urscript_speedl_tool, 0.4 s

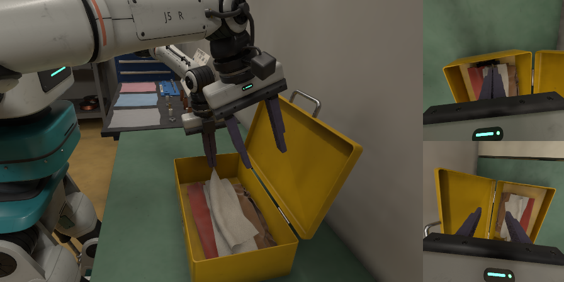R 110 242 418, 37 93 9, -90 38 -21, 65. L 13 407 640, 15 99 3, 96 -15 23, 1. Base. Camera 511, 1 46 89, 100 -3 0

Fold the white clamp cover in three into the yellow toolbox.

speedl(in_tool([0.000, 0.000, 0.000, 0.00, 0.00, 0.00]), a=5) # right
rq_move(126) # right
speedl(in_tool([0.001, -0.003, -0.003, 0.01, 0.00, 0.00]), a=5) # left
rq_move(252) # left
set_base([0.000, 0.000, 0.000])
